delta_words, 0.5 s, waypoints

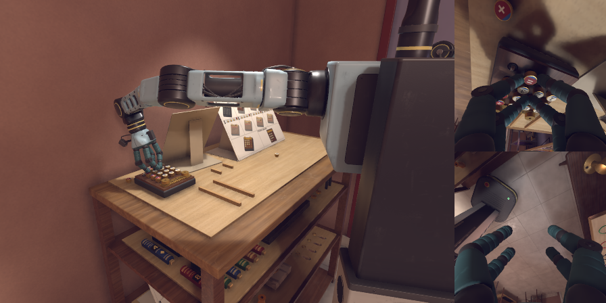R 683 200 855, 6 99 -14, 92 0 40, 49, tips 19 -32 131, 19 32 131, -19 32 131, -19 -32 131. L -254 352 858, 33 94 -9, 27 0 96, 15, tips 19 16 130, 19 -15 131, -19 -8 131, -19 5 131. Base. Camera 418, 0 33 95, 100 0 0

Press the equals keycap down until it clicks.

R right 0 close 1i500500500m500500500r500499500 L right 1 up 15 away 3 tipaway 0 open 14t500506501i500494500m500486500r500517500 B501500500
